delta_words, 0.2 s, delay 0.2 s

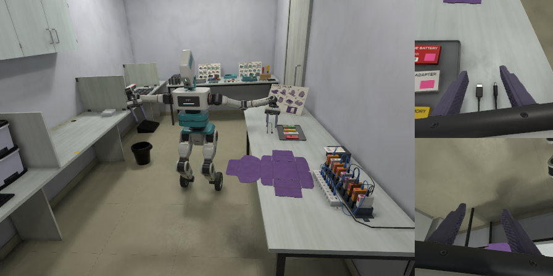R -587 647 1919, 38 82 -43, 75 0 66, 70. L 511 785 1967, -18 72 -67, -98 -14 12, 62. Base. Camera 860, -2 40 91, 100 6 0

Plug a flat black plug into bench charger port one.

R right 0 L right 21 down 9 away 33 tipnear 3 cw 5 tipright 7 B500500500
